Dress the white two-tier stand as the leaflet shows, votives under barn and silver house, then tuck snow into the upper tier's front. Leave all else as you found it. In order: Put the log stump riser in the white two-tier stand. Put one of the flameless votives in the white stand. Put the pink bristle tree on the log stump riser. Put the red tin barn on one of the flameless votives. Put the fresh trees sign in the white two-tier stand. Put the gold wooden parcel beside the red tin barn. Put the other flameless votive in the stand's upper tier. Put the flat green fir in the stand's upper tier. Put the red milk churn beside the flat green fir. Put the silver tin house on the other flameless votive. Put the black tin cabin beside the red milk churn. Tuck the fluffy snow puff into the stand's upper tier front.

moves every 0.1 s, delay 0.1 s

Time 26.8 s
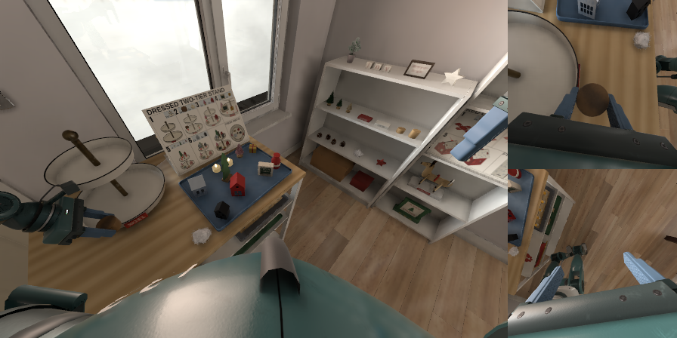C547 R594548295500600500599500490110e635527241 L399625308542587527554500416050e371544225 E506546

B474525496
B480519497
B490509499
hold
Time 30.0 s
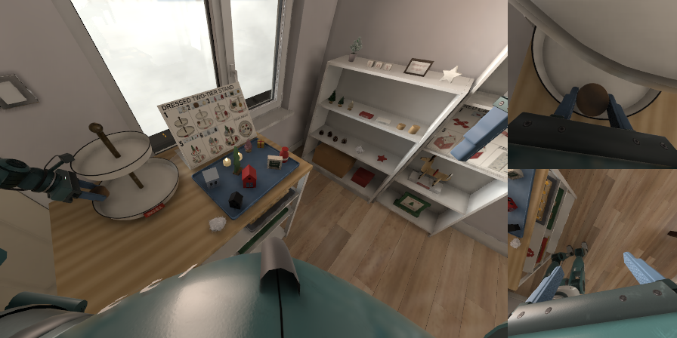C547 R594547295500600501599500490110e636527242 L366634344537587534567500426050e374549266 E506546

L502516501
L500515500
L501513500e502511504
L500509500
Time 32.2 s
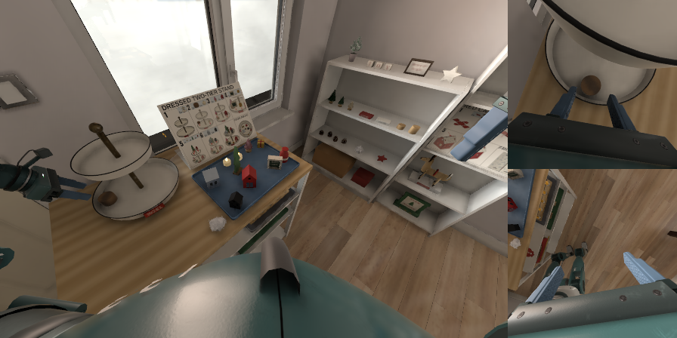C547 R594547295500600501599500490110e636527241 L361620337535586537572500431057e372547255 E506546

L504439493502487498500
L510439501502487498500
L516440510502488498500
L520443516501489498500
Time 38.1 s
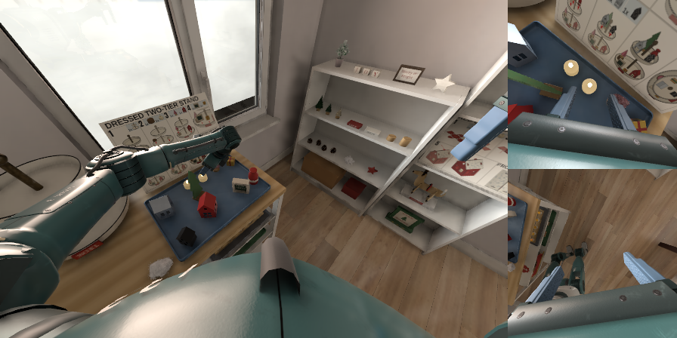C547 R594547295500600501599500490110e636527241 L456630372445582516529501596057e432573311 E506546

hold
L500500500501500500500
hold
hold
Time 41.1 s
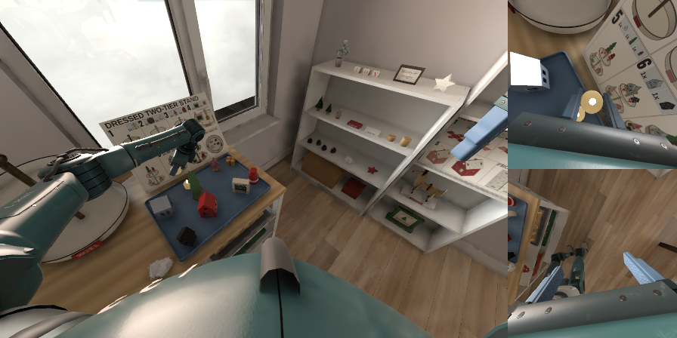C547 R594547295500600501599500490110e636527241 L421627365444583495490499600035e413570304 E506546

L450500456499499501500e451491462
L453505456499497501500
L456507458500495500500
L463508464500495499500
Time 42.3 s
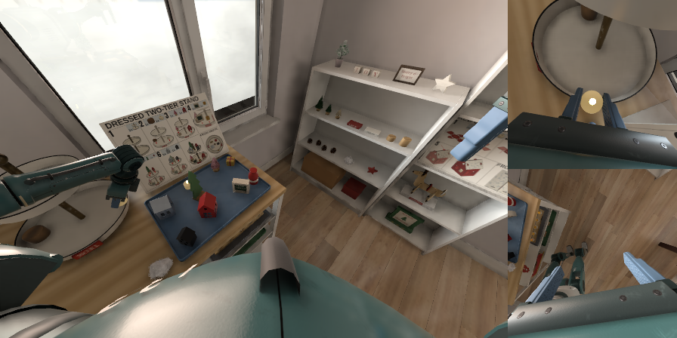C547 R594547295500600501599500490110e636527241 L385631333444582488479500598035e381563276 E506546

L483502496
L475504494499500500500
L473507494
L480514495
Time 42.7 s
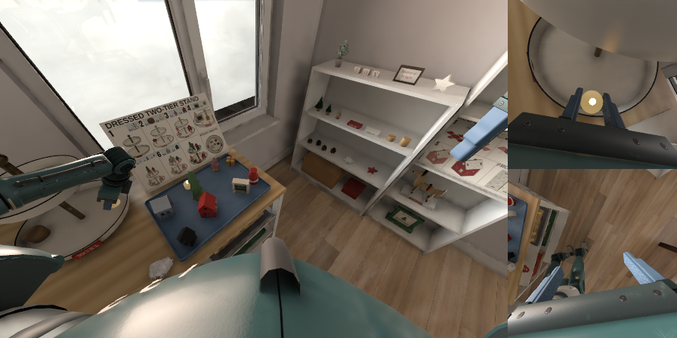C547 R594547295500600501599500490110e636527242 L377632331444582488479501598035e380562273 E506546

L489520497
L496521499
L500517500
L501512500
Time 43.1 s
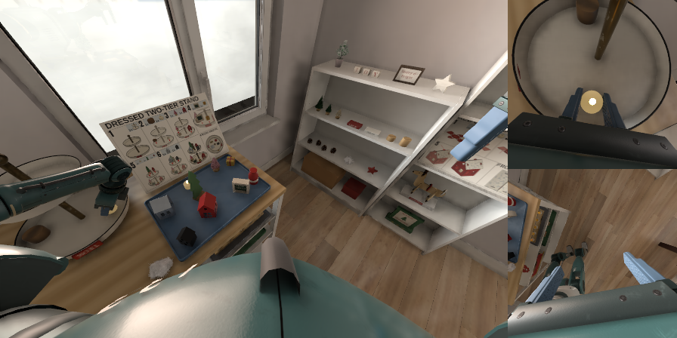C547 R594547295500600501599500490110e636527241 L373640330444582487479501598035e380563272 E506546

L500507500501500501515
L500503500
L500501500500500500500
hold
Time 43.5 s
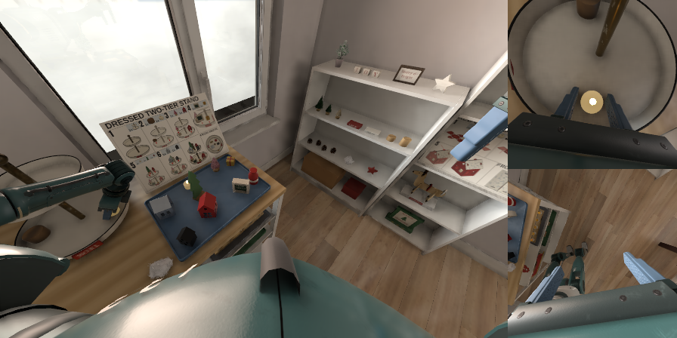C547 R594547295500600501599500490110e636527241 L373643330444582488479500598050e380565273 E506546

hold
hold
L505493501
L510485502e499493502
L516477504e499491503
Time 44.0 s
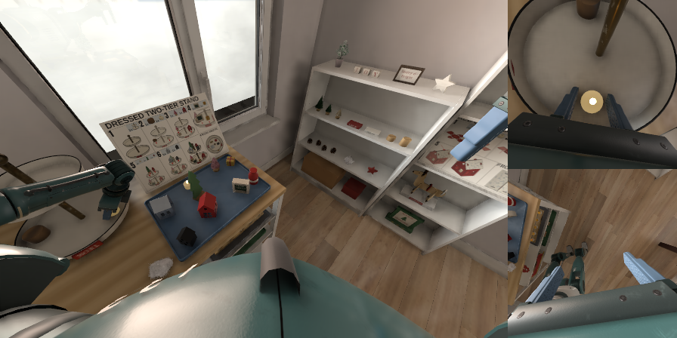C547 R594547295500600501599500490110e636527241 L374642330444582488479500598050e380565273 E506546

L523471507500503500510
L532469515500511500500
L540468522500520500500
L548470529500528501500
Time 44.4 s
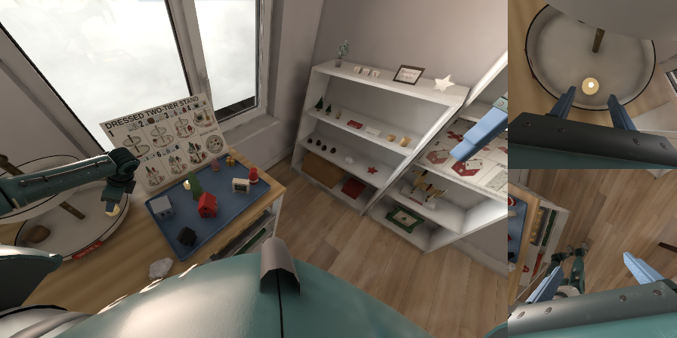C547 R594547295500600501599500490110e636527242 L383630334443582492486500599060e380562275 E506546

L553471534500532503500
L555473536501531505500
L555474537502529507500e521501530
L556477537504528509500e524500531
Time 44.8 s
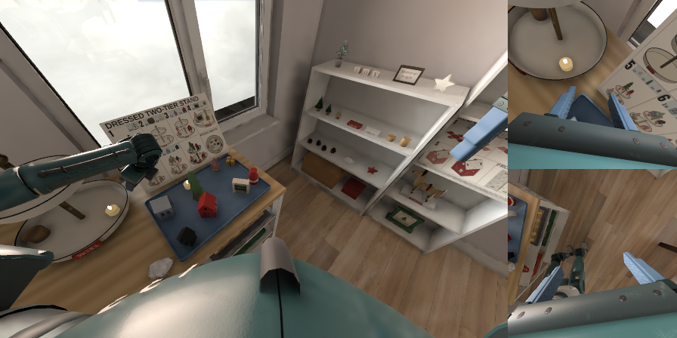C547 R594547295500600501599500490110e636527242 L405617347442580518530500595060e386563283 E506546

L558480537505527509500e525500529
L561489533505529506500
L564500529505531504500
L565514522503532502500
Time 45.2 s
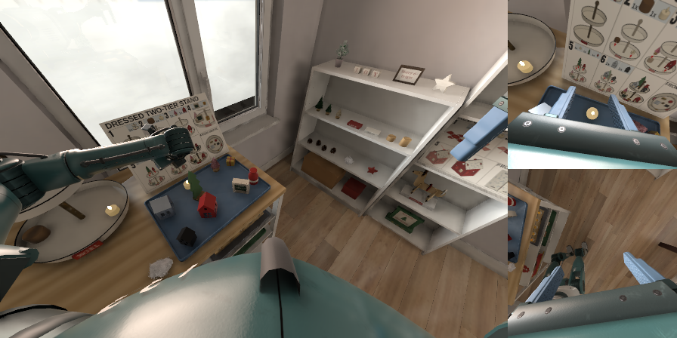C547 R594547295500600501599500490110e636527241 L430609363447571547566500575060e396563296 E506546

L562524515500531500500e517508511
L552527508499527499500
L540526503498522498500
L526520500498515498500
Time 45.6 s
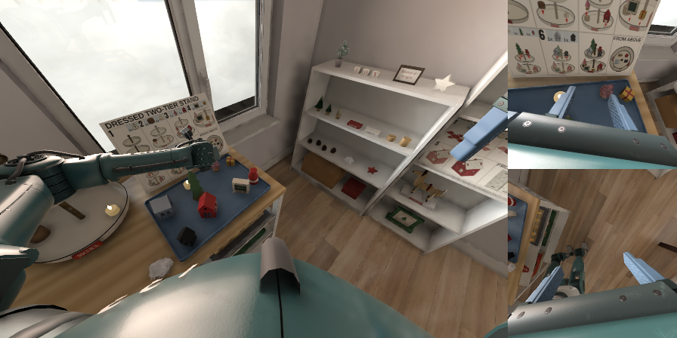C547 R594547295500600501599500490110e636527241 L456617370471569567592501539060e405567301 E506546

L515513499498509499500
L507507500
L502503500
hold
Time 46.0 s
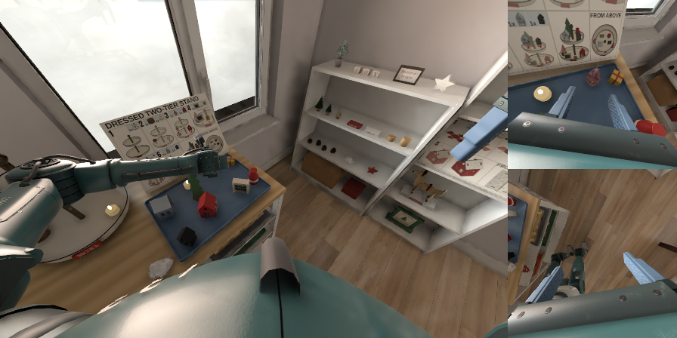C547 R594547295500600501599500490110e636527241 L464623370483571568597500525060e407569301 E506546

hold
hold
L499505505
L497512512
L494522522
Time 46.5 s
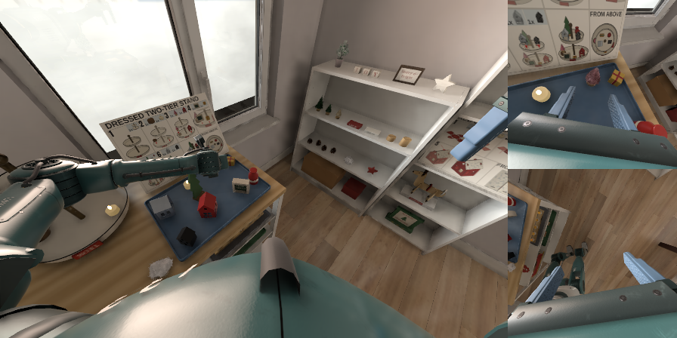C547 R594547295500600501599500490110e636527242 L464625372483571568597500525060e407570301 E506546

L492529529500501500500
L493530530e515508505
L493528527e516507506
L494523523
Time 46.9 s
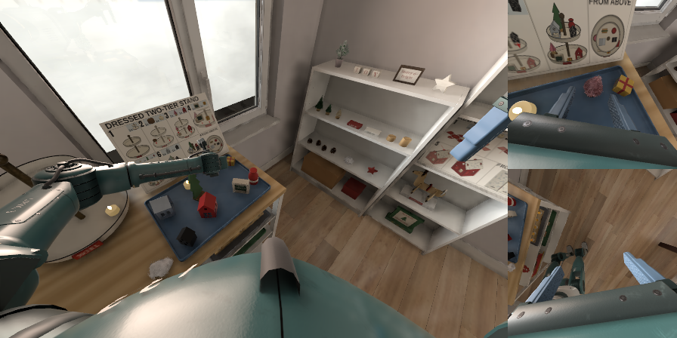C547 R594547295500600501599500490110e636527241 L461636383483571568597500524060e412574303 E506546

L496519517
L497512511
L498507507501500500469
hold
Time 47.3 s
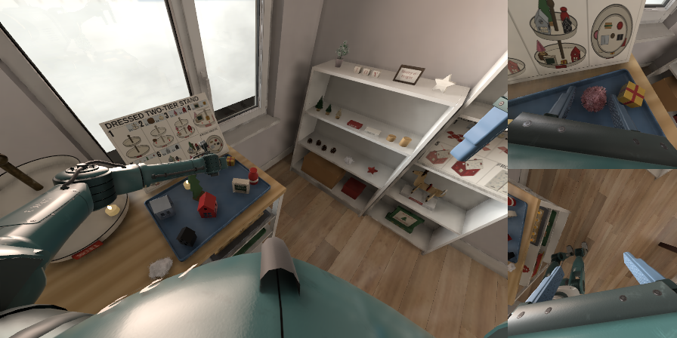C547 R594547295500600501599500490110e636527241 L459643390483571568597500524060e417576304 E506546

L500501501
hold
hold
hold
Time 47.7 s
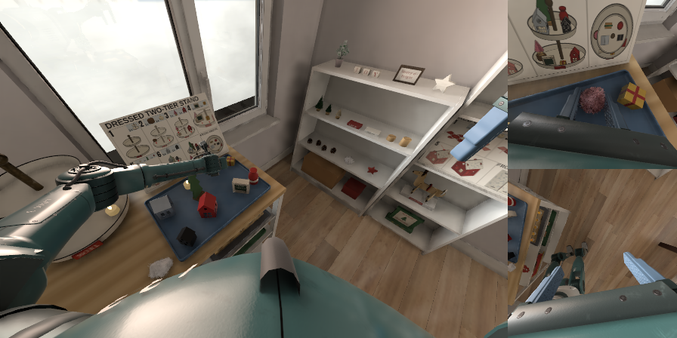C547 R594547295500600501599500490110e636527242 L459644391483570569597500524039e418577304 E506546

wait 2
L500493500
L500485500
L499478500
L498474498
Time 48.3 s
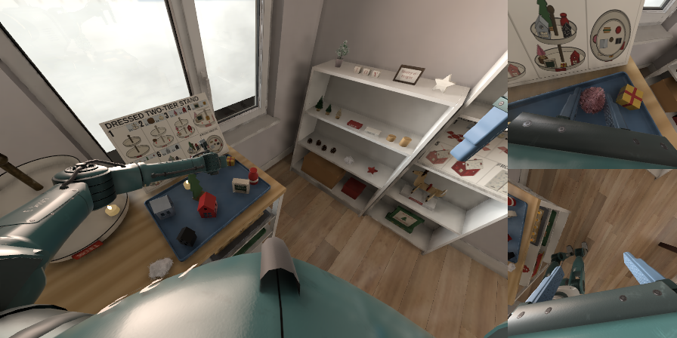C547 R594547295500600501599500490110e636527241 L459641391483570569597500524039e417576304 E506546

L491469493500502500500e479482497
L482466486500504500500
L472461479500505500500
L466457474500506500500
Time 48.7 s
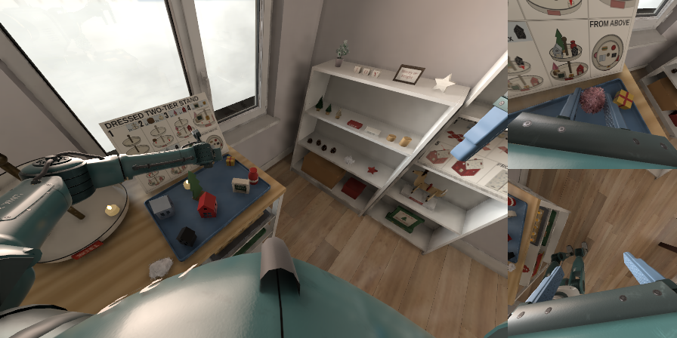C547 R594547295500600501599500490110e636527241 L455628387485570569598500521039e408569302 E506546

L462456473499507500500
L460456474499507500500
L459456476500507500500
L459457477500506500500
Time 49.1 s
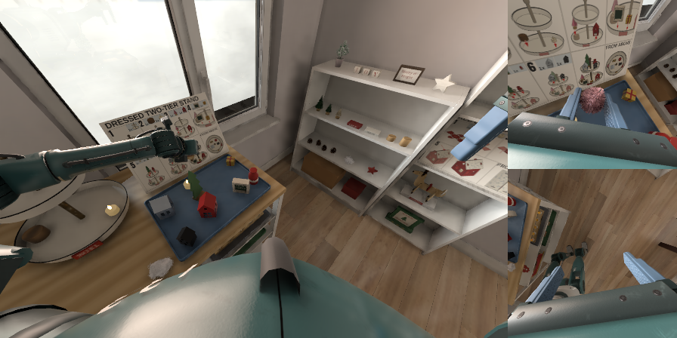C547 R594547295500600501599500490110e636527242 L439609376492571570599500512039e388558288 E506546

L460457478500506500500
L461459479500506501500
L467466482500505500500
L474473486500503500500
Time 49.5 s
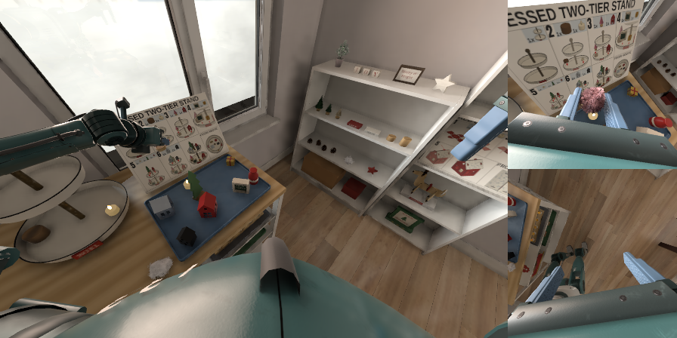C547 R594547295500600501599500490110e636527242 L422591366498571571600500502039e376548269 E506546

L482482491500502500500
L489489495
L495495498500501500500
hold
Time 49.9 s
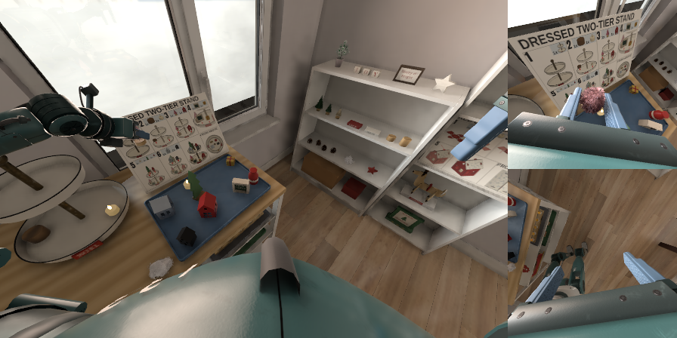C547 R594547295500600501599500490110e636527242 L414583362501571570600500499039e373545260 E506546

L499500500
hold
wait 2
B499501504
B498503515
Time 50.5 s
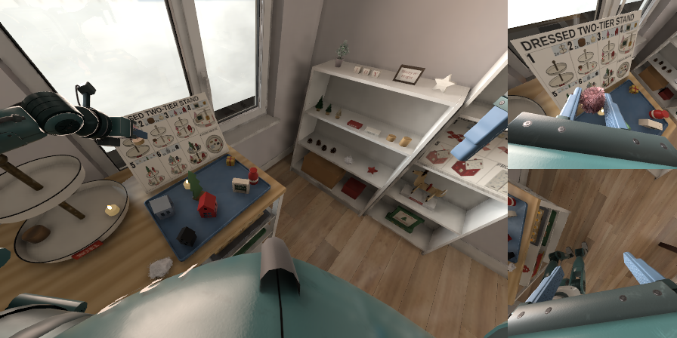C547 R594547295500600501599500490110e636527242 L413583362502571571600500498039e372545259 E506546

B495505531
L499500500 B493508547
B490510559
B489511566
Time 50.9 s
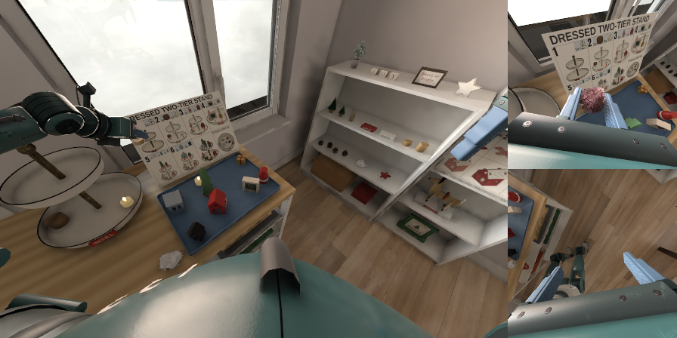C547 R594547295500600501599500490110e636527241 L413583361502571570600500498039e372545259 E506546

B489511569
B489510567
B490510562
B492508552
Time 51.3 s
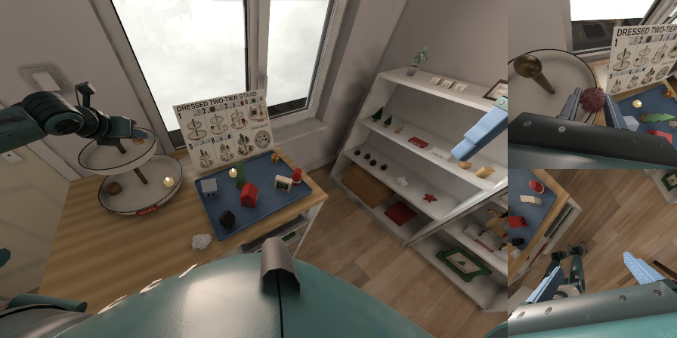C547 R594547295500600501599500490110e636527241 L414583362502571571600500498039e373545259 E506546

B494506539
B497504523
hold
hold
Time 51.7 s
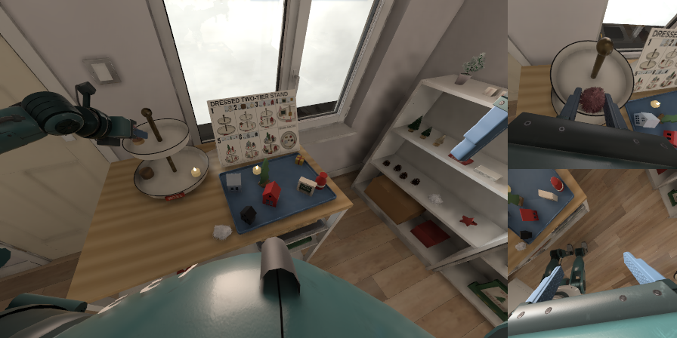C547 R594547295500600501599500490110e636527242 L414583362502571571600499498039e373545259 E506546

hold
hold
hold
hold
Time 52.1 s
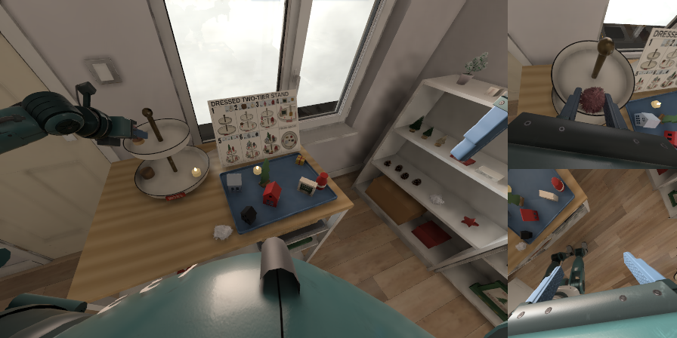C547 R594547295500600501599500490110e636527242 L414583362502571570600500498039e372545259 E506546

hold
hold
L493499499500502500500
L485498497500504500500
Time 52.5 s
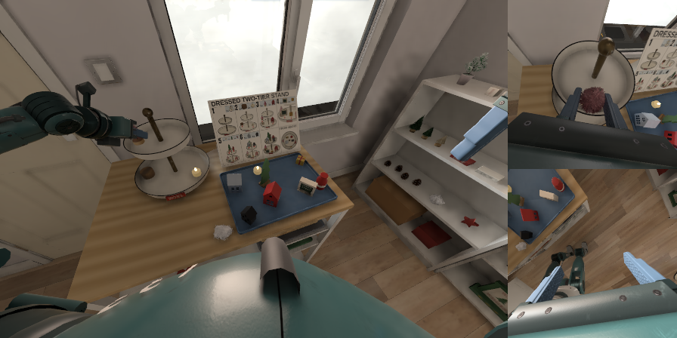C547 R594547295500600501599500490110e636527242 L413583362502571570600500498039e372545259 E506546

L471500493500506500500
L460504489500508501500
L456509488501508500500
L459514490500507500500
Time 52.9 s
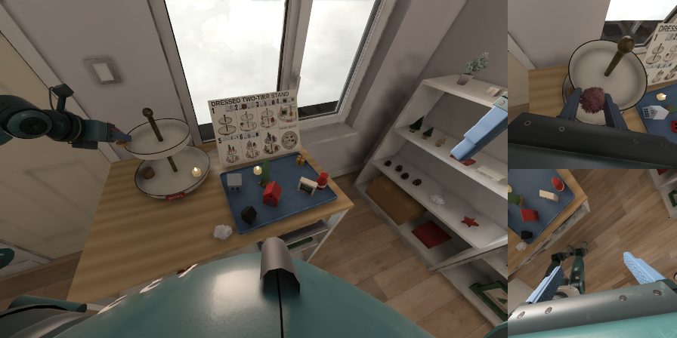C547 R594547295500600501599500490110e636527242 L400583358509571570599500487039e371543250 E506546

L463524497500507501500
L468534506500509501500
L475544515500510501500
L480551522500511501500
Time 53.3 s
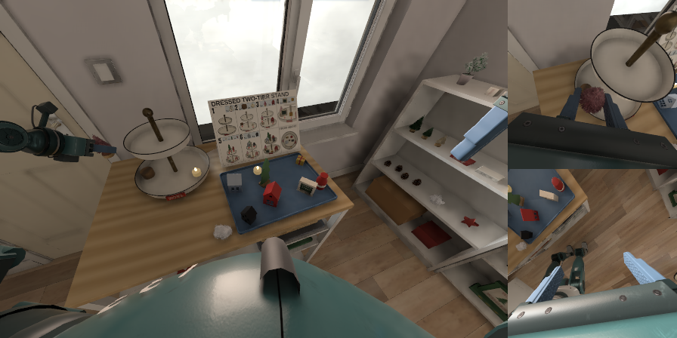C547 R594547295500600501599500490110e636527242 L385595359518571568597500475039e370543246 E506546

L486553526500510501500
L490550526500509501500
L494543523500508501500
L497534518500506500500
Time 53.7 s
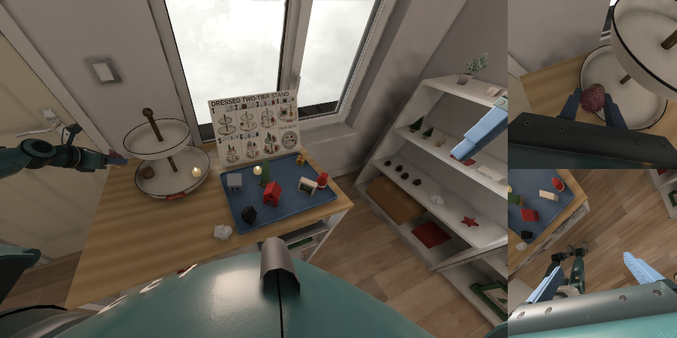C547 R594547295500600501599500490110e636527241 L380617369527571565592500461039e373549262 E506546

L500523512500504500500
L500513508500503500500
L500506504
hold
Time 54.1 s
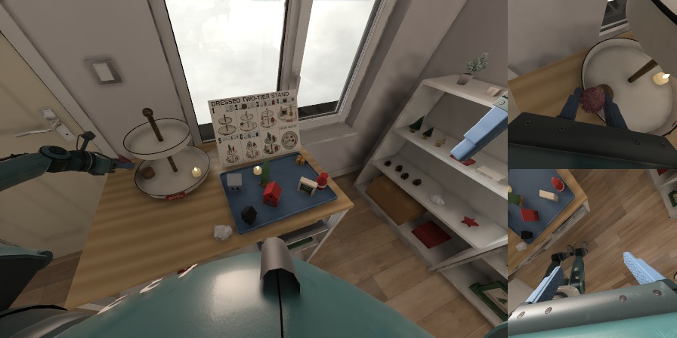C547 R594547295500600501599500490110e636527242 L379625374531570564590500456039e378557271 E506546

hold
hold
L505500502e501495502
L512501505e502495504
L519501507500500501500e501500505
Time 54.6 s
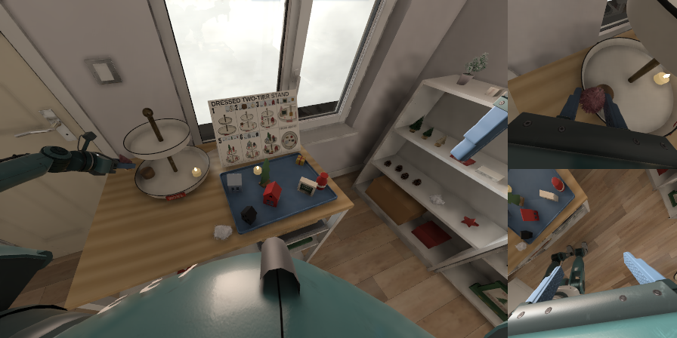C547 R594547295500600501599500490110e636527242 L380626375531570564590500456039e378557272 E506546

L522503508e502502506
L519506507e503503507
L514510505e504503507
L508512502
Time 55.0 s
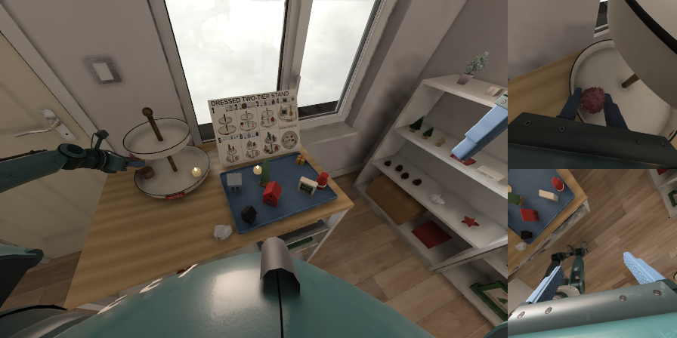C547 R594547295500600501599500490110e636526242 L388626378531571564590501456039e379556275 E506546

L503511501
L501509500
L500505500499500500514
L500502500
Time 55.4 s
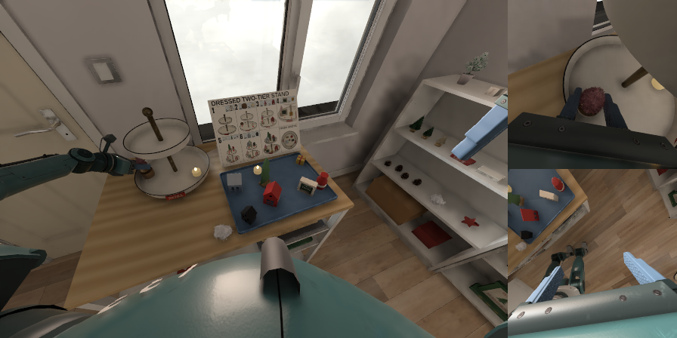C547 R594547295500600501599500490110e636526242 L390631379531571564590501456039e381558277 E506546

hold
hold
hold
hold
L498495495
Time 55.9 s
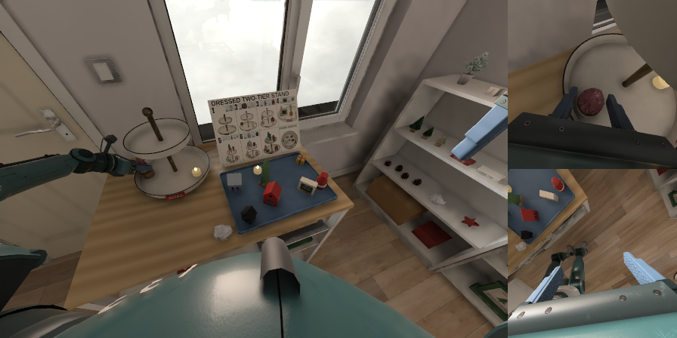C547 R594547295500600501599500490110e636526242 L390632379531571563590500456053e381559277 E506546

L495489490
L492483485501500499500
L493480483501501499526
L500481482
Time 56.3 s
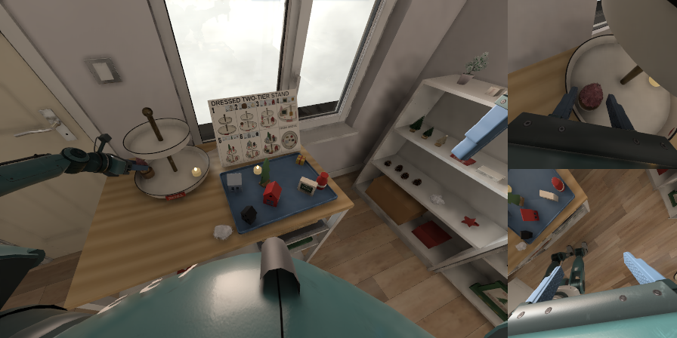C547 R594547295500600501599500490110e636526242 L388628375531571563590500456053e378556272 E506546

L511484482500501500500
L528486478499502500500
L542486475499502500500
L553487473498502500500
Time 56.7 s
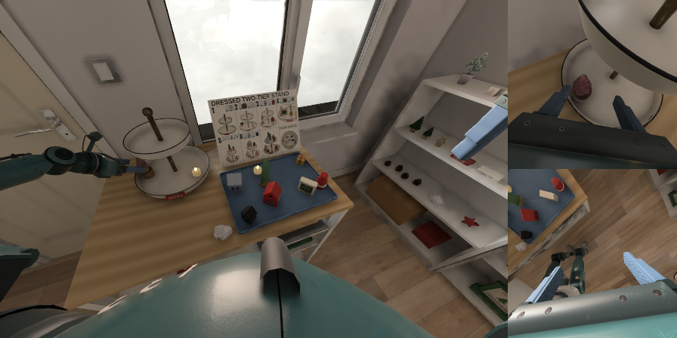C547 R594547295500600501599500490110e636526242 L393621366532571562589500454079e374550263 E506546

L558490472498503500500
L560492473499503500500
L561494475
L562497477500502499500
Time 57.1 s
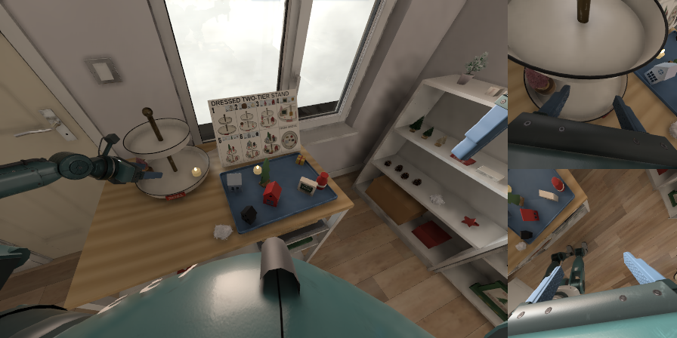C547 R594547295500600501599500490110e636526242 L416616354533573560588500452079e372547257 E506546

L562499478
L562501479501501498500e506507521
L562501481502501498500e509510527
L563502483503500498500e512516533
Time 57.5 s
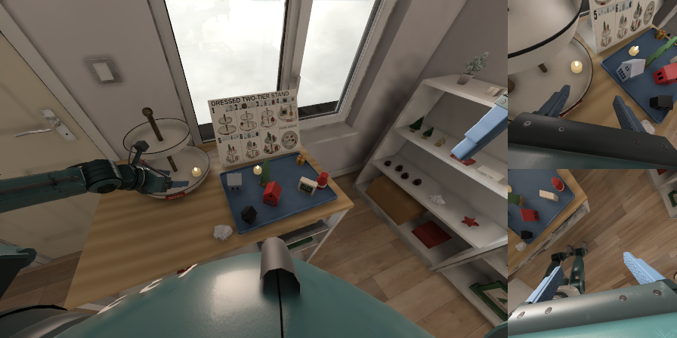C547 R594547295500600501599500490110e636527242 L442616344534572560587500450079e373550262 E506546

L563504483503499498500
L562505484503499497500
L561505484504498497500
L561506484504496497500e541539541
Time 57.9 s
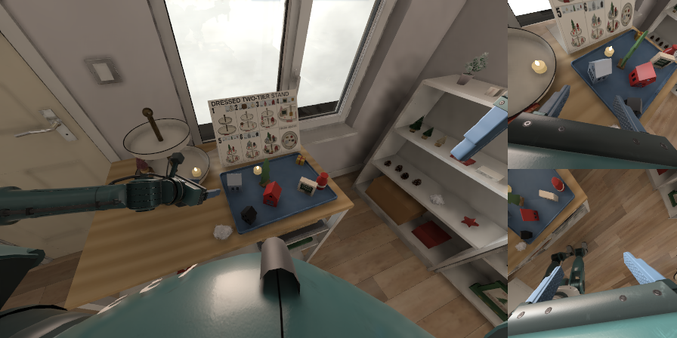C547 R594547295500600501599500490110e636527242 L469617337536568564587500451079e381559278 E506546

L561507484504495498500e551541540
L559508486505494498500e557542534
L556508486505494498500e560541525
L547506488504495498500e554534515
